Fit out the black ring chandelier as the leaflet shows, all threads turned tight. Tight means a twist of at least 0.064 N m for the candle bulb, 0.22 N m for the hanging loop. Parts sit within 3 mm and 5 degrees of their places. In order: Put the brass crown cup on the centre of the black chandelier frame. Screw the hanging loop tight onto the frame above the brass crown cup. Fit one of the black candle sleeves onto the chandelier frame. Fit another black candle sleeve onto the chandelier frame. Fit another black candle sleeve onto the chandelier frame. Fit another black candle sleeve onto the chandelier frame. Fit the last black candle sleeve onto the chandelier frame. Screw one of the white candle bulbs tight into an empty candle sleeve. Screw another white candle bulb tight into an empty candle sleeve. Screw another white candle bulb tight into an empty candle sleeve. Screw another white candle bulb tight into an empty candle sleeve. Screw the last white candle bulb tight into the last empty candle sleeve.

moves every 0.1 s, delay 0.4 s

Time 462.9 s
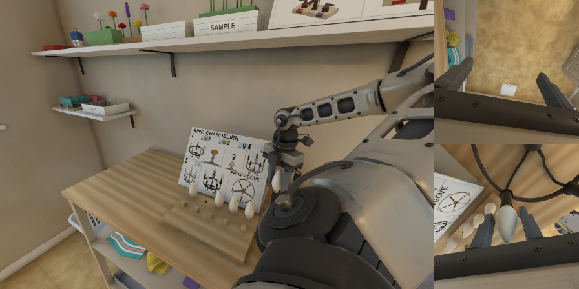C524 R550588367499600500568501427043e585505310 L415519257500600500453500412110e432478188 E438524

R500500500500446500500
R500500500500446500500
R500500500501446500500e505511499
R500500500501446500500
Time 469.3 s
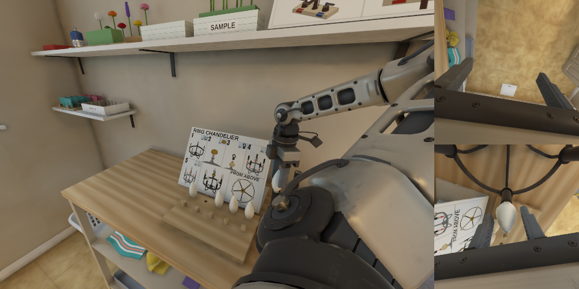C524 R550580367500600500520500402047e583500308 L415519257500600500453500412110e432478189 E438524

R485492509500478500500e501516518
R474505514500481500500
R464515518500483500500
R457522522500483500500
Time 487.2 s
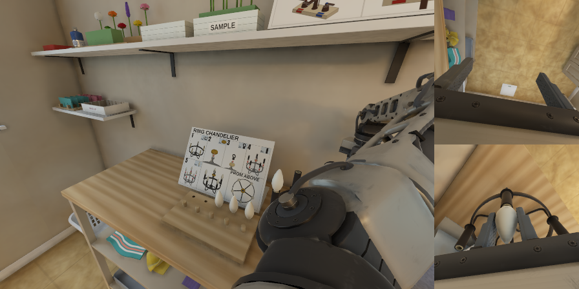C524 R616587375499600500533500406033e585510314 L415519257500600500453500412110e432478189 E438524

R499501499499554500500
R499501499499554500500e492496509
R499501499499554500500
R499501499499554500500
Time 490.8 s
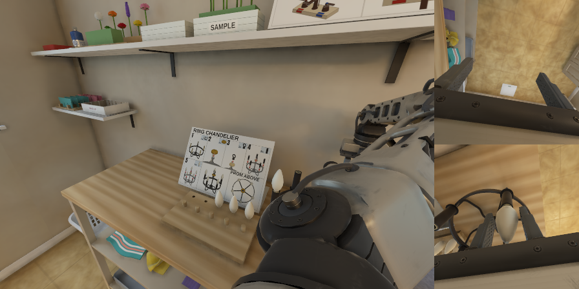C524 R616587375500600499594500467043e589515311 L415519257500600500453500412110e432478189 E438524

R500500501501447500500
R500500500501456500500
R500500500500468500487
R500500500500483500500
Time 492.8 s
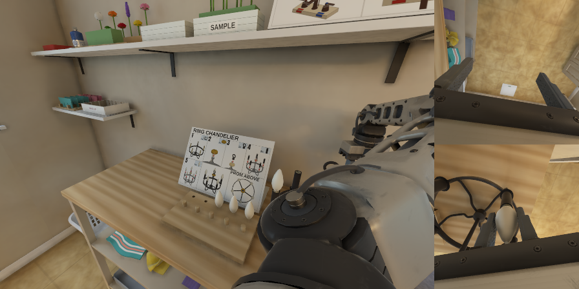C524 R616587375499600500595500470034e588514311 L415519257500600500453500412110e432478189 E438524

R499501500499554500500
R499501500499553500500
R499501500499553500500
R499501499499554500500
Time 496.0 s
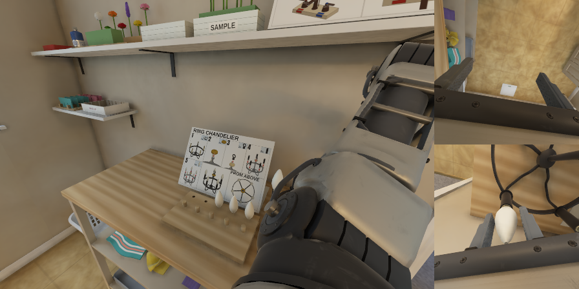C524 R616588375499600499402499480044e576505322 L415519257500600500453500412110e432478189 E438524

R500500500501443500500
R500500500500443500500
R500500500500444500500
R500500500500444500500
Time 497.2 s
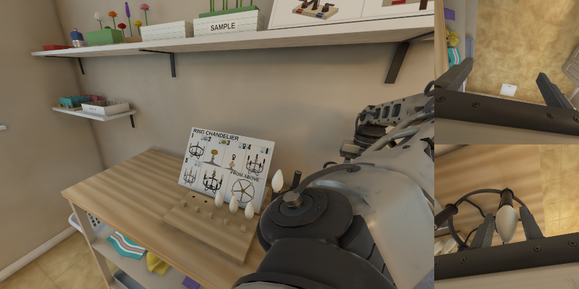C524 R616588375499600500595501469044e589515311 L415519257500600500453500412110e432478189 E438524

R500500500500443500500
R500500500500443500500
R500500501500443501500e503510497
R500500500500444501500
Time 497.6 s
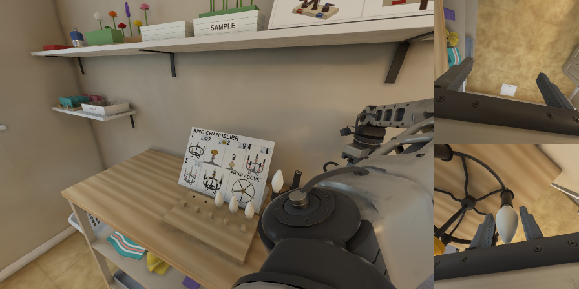C524 R616588375500600500585500553044e591518309 L415519257500600500453500412110e432478189 E438524

R500500500500452500500
R500500500500463500487
R500500500500478500500
hold
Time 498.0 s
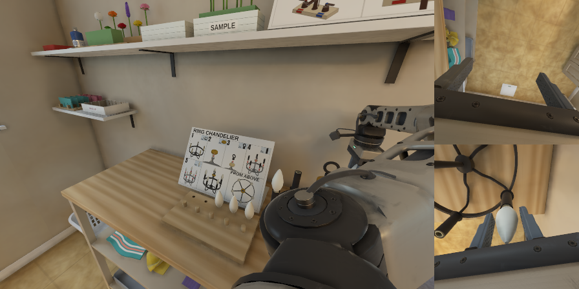C524 R616588375499600499514501599044e592522308 L415519257500600500453500412110e432478189 E438524

R499500500500499500500
hold
R500500500500500500497
hold
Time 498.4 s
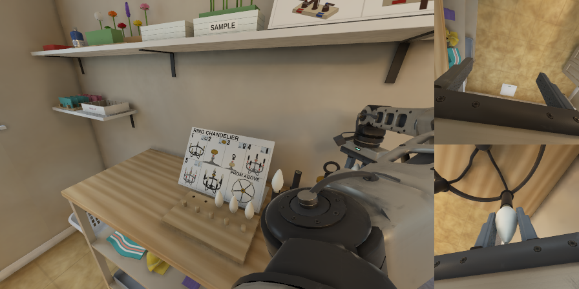C524 R616588375499600499478501598033e593523308 L415519257500600500453500412110e432478189 E438524

hold
R500500500500512500500
R499501500500527500500
R499501500500539500500e500499500
R500501500500548500500
R500501500500552500500
R500501500499553500500
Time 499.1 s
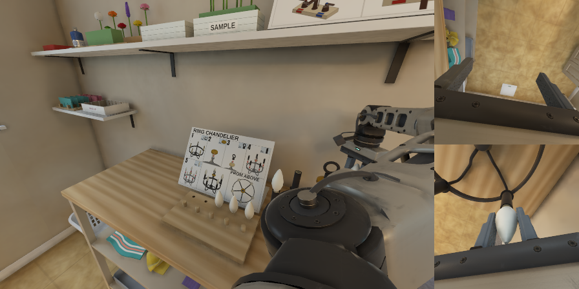C524 R616588375499600499491501600033e592522308 L415519257500600500453500412110e432478189 E438524

R499501500499553500500
R499501500499553500500
R499501499499553500500
R499501499499553500500
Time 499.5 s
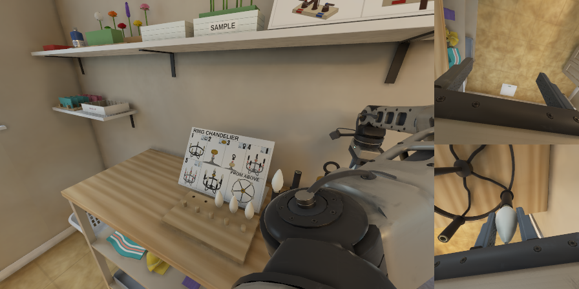C524 R616588375499600500560501580033e591520309 L415519257500600500453500412110e432478189 E438524

R499501499499553500500
R499501500499552500500e496495504
R499501500499552500500
R499501500499553500500
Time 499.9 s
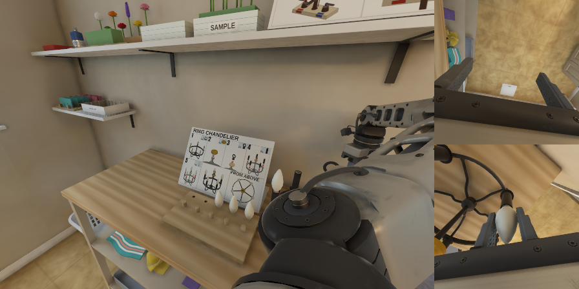C524 R616588375499600500599501511033e589516310 L415519257500600500453500412110e432478189 E438524

R499501500499553500500
R499501500499553500500
R499501500499553500500
R499501500499553500500
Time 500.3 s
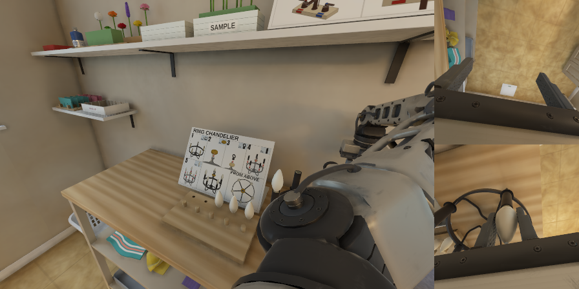C524 R616588375499600500577501436033e587513313 L415519257500600500453500412110e432478189 E438524

R499501500499553500500
R499501500499553500500e493495507
R499501500499552500500
R499501500499550500500
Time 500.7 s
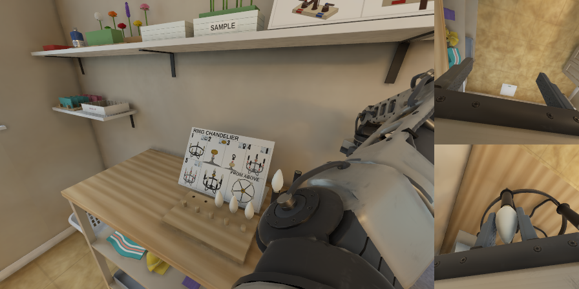C524 R616588375499600500506500400033e584509316 L415519257500600500453500412110e432478189 E438524

R499501500499540500505
R500501499499528500500
R500501499499522501500
R500501499499520501500
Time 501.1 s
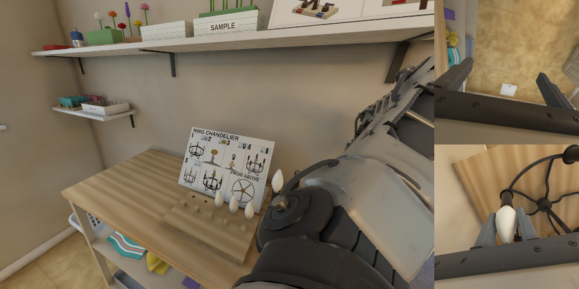C524 R616588375499600500433500426034e580506319 L415519257500600500453500412110e432478189 E438524

R500501499499513500500
hold
hold
R500500500500500500500
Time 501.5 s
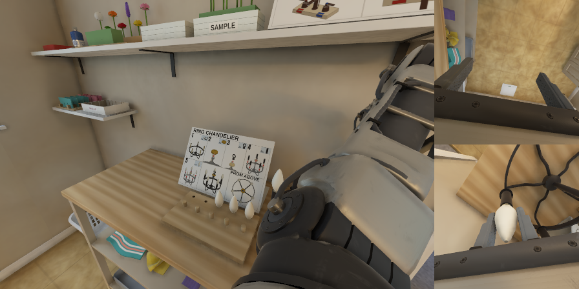C524 R616588375499600500409499460034e578506321 L415519257500600500453500412110e432478189 E438524

hold
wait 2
R500500500500500500514
hold
hold
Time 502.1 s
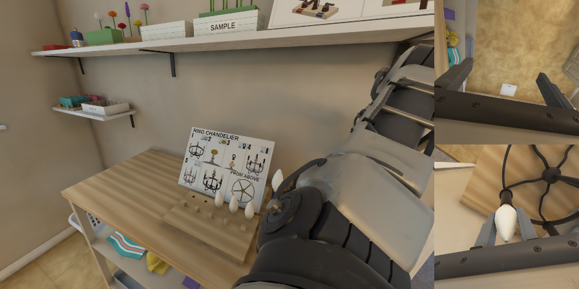C524 R616589375499600499406499467033e577506322 L415519257500600500453500412110e432478189 E438524

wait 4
Re507503493
Re514507487
Re514509487
Re513510488
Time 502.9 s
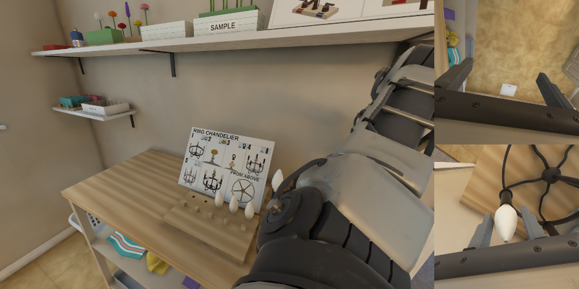C524 R616589375499600499406499467047e577506322 L415519257500600500453500412110e432478189 E438524

Re513511488
Re512512490
hold
hold
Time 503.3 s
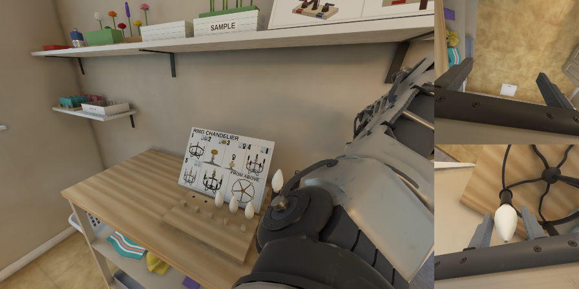C524 R616588375499600500406499467047e583509316 L415519257500600500453500412110e432478189 E438524

hold
hold
R500499500500499500500
R500491499500492500500
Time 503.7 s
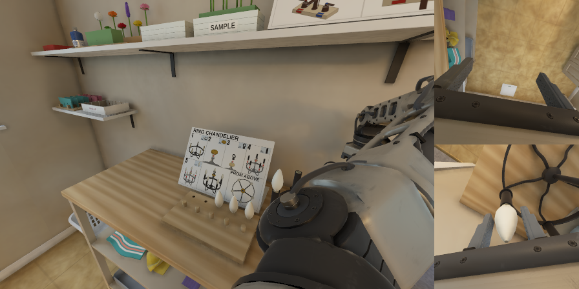C524 R616588375499600500406499467047e586512313 L415519257500600500453500412110e432478189 E438524

R499481499500483500500
R499470499501472500500
R500461499501465500500
R500460500500463500500
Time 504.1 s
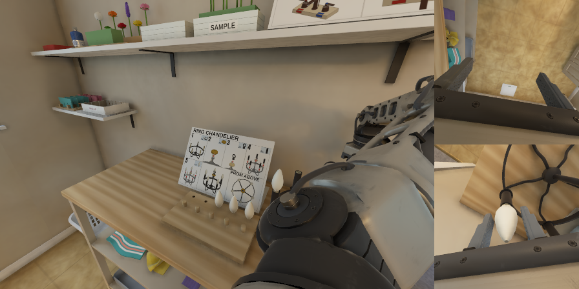C524 R616588375499600499407499464047e586512313 L415519257500600500453500412110e432478188 E438524

R497465502500465500500
R489478506500473500500e499497499
R480491509500480500500
R467504515500484500500
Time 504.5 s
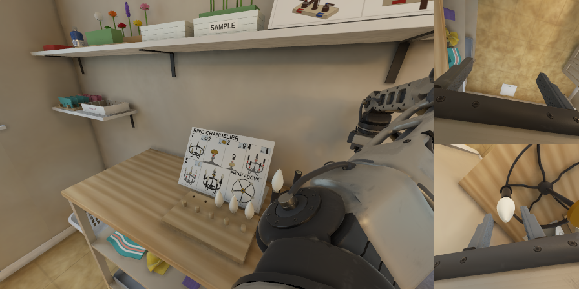C524 R616573375500600500431500428047e586507310 L415519257500600500453500412110e432478189 E438524

R457513520500486500500
R450517523500486500500
R446518523500486500500
R444519520500485501500
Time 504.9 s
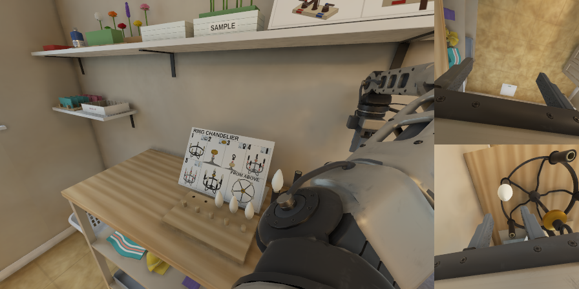C524 R609566378500600500464500407047e584506311 L415519257500600500453500412110e432478189 E438524

R443519516501484501500e492505516
R443519511501484500500e493506515
R442519507500485500500e491506515
R441519501500485500500e490505515
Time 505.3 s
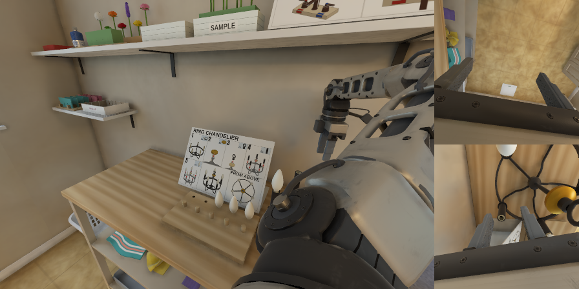C524 R586573388500600500486500401047e580505318 L415519257500600500453500412110e432478188 E438524

R441519495500484500500
R442518491500484501500
R443518487500485501500
R444519485500486500500
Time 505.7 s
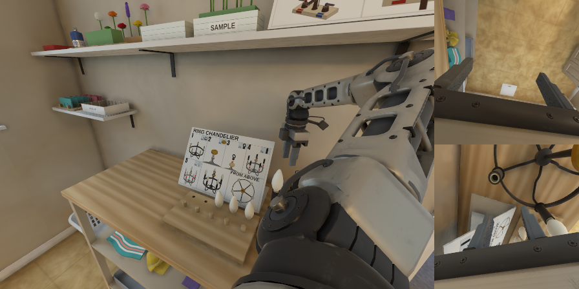C524 R560581392500600500510500401047e576508325 L415519257500600500453500412110e432478189 E438524

R447522486500486500500
R458529489500487501500
R472534493500489501500
R485530496500492501500
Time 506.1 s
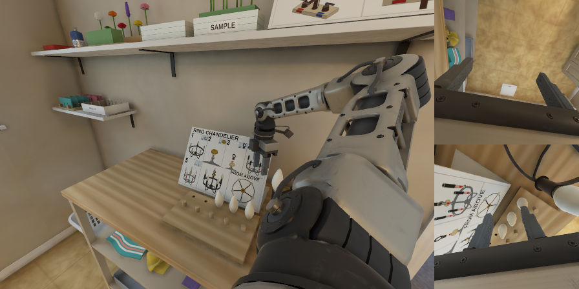C524 R534590387500600500534500406047e571510332 L415518257500600500453500412110e432478189 E438524

R495523499500495500500
R499513500
hold
hold
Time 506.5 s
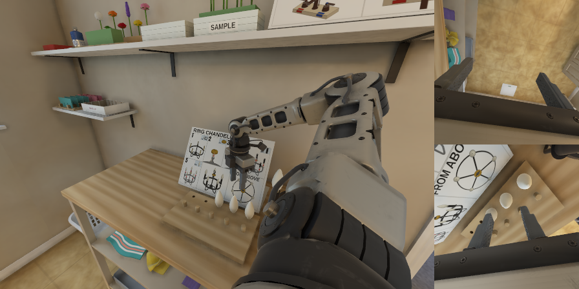C524 R518603383500600500550500414047e566518339 L415518257500600500453500412110e432478189 E438524

hold
hold
R501509501
R502520501500500501500
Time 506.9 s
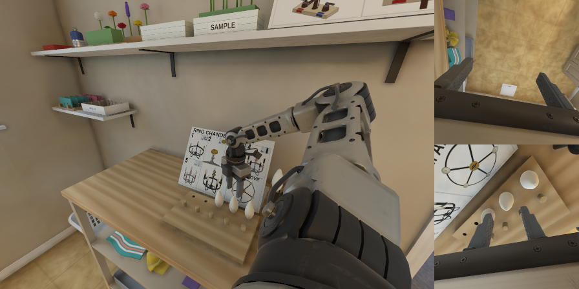C524 R517607383500600500553500415047e565519340 L415518257500600500453500412110e432478189 E438524

R501526501
R500526501
R500527500
R500526500
R500520500
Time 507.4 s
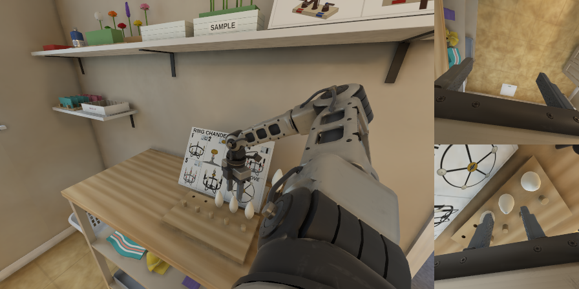C524 R518613383499600500553500415047e564522342 L415518257500600500453500412110e432478189 E438524

R500513500
R500506500
hold
hold
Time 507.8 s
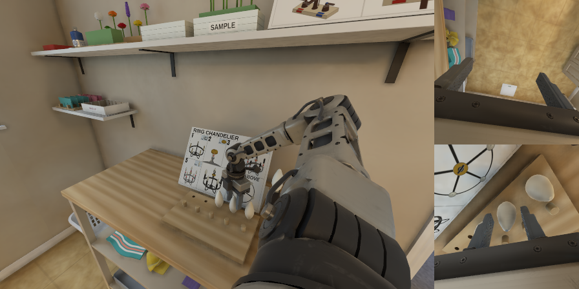C524 R518625383499600500553500415047e562528344 L415518257500600500453500412110e432478189 E438524

R500500500501500500483
hold
hold
hold
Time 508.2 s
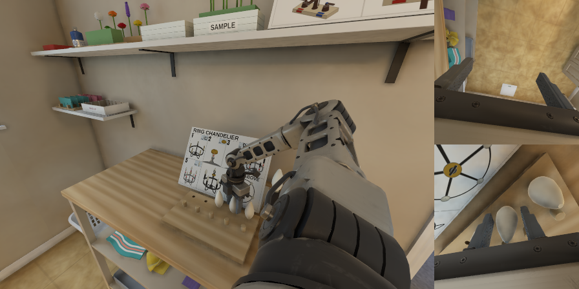C524 R518627383499600500553500415047e561529345 L415518257500600500453500412110e432478189 E438524

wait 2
R500487500
R500473500e507488494
R500458500
R503449501500498500500
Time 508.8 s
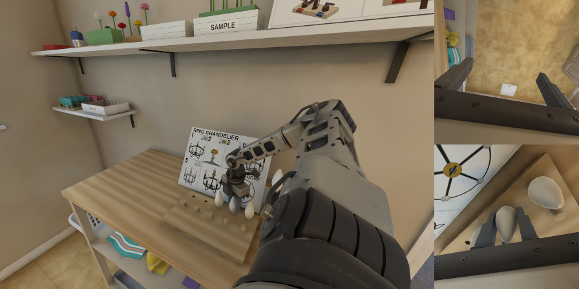C524 R518627383499600501553501415033e562529345 L415518257500600500453500412110e432478189 E438524

R512446502499492500500
R522448504499484499500
R536457507500475500500
R548468510499468500500e519489477
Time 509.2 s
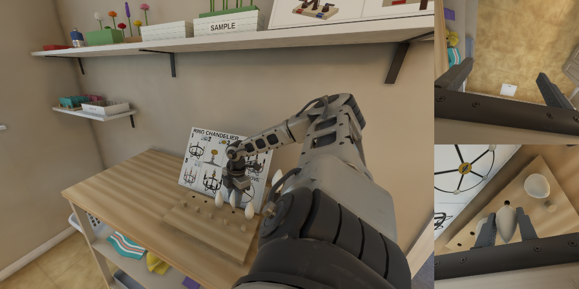C524 R518614383499600501553501415033e566521340 L415519257500600500453500412110e432478188 E438524

R555475511499463500500e519497480
R557480511500460499500e517499482
R558481511500459499500e514501485
R557481511500460500500e512505489
